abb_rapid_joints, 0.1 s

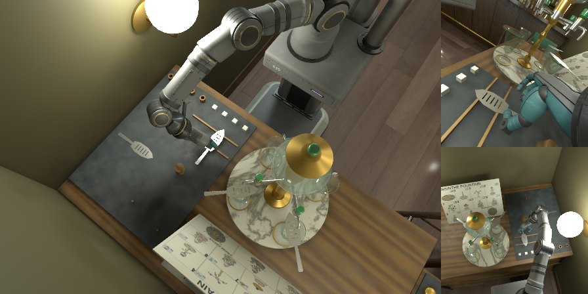R joints 31 75 22 49 9 85 -105, 498 -87 74, -30 2 -95, 3 100 1, 31, tips 13 10 91, 13 69 91, 5 37 62. Torso joints 585. Base. Camera 770 177 1044, -27 -21 -94, -61 80 0
MoveAbsJ [31.1,75.5,21.9,49.0,8.9,84.6,-105.5], vmax, fine, tool0;
g_MoveTo 30.7;
Set_thumb [12.9,9.7,90.8];
Set_index [12.7,69.4,91.1];
Set_middle [5.0,36.6,62.2];
Set_torso [585.3];
Set_base [0.0,0.0,0.0];

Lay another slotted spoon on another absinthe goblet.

MoveAbsJ [31.7,74.5,21.8,51.7,8.2,83.2,-107.4], vmax, fine, tool0;
g_MoveTo 30.8;
Set_thumb [12.3,9.2,90.6];
Set_index [12.4,69.5,91.1];
Set_middle [5.1,36.6,62.0];
Set_base [0.1,0.1,0.0];
